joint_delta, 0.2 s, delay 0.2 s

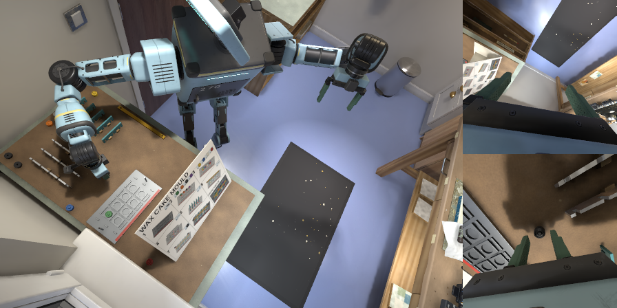R joints -37 73 50 110 79 -85 -105, 300 -568 897, 1 1 -100, -93 -38 -1, 42. L joints 125 62 -53 109 -72 115 -156, 402 325 1279, 29 -17 -94, 51 86 0, 110. Torso joints 456. Base. Camera 746 -341 1974, -32 28 -90, 32 93 18

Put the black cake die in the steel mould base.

R496510454493484549506500
